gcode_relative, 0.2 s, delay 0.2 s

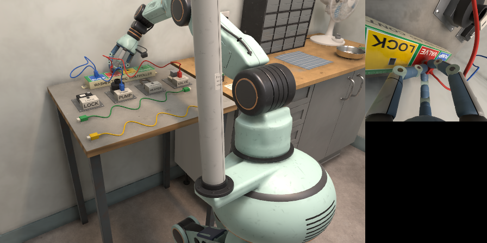R 648 132 863, 0 62 -78, 0 78 62, 6, tips 0 -5 142, 14 3 147, -14 4 147. Base. Camera -489 557 1317, 70 -49 -52, -56 -83 3

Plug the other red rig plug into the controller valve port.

G91 G1 X-0.3 Y-0.2 Z-4.5 A0.0 B0.0 C0.0 S8.2
